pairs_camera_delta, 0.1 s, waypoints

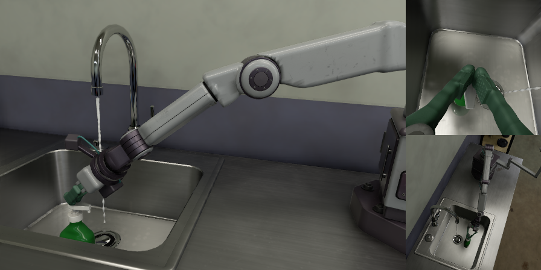R -275 131 662, -72 52 46, 38 -26 89, 0. Camera 336, 5 -95 -29

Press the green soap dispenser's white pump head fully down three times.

position x=+2 y=-20 z=-6 rotation rx=-0.1 ry=+0.0 rz=-0.5 grip=+1
